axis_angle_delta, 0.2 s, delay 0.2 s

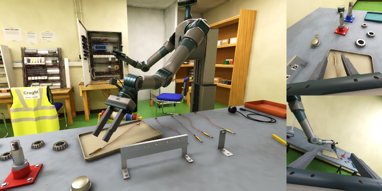R 636 -72 392, -12 99 -10, 94 15 32, 128. L 687 744 61, 52 50 -69, 70 -72 0, 53. Camera 582 1255 327, -11 -97 -23, -99 11 -2

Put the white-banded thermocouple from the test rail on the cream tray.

right position: 0.0 -0.1 0.0
left position: -2.0 -2.0 6.3; gripper: 8.2
